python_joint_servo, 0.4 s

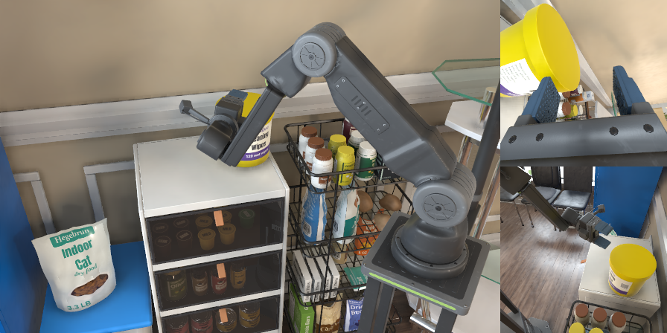R joints -3 45 106 -102 79 70, 523 -140 1002, 31 -95 -7, -13 -12 99, 70. Camera -82 735 1553, 45 -70 -56, -84 -54 0
arm.servo_j([-0.051, 0.778, 1.857, -1.773, 1.379, 1.230])
arm.gripper.move(0.070)

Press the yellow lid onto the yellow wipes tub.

arm.servo_j([-0.018, 0.765, 1.575, -1.304, 1.281, 1.285])
